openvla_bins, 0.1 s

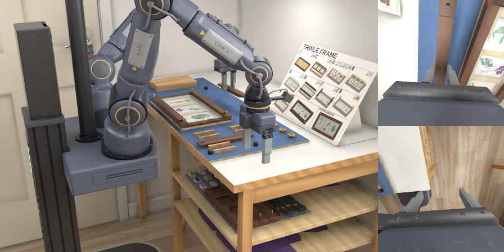R 181 69 1267, 2 93 37, 38 33 -86, 92. L 164 -161 1938, 3 93 37, -89 19 -41, 27. Camera 653, -3 -93 -37

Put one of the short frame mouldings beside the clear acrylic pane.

128 128 128 128 128 128 213 114 126 131 128 110 121 1
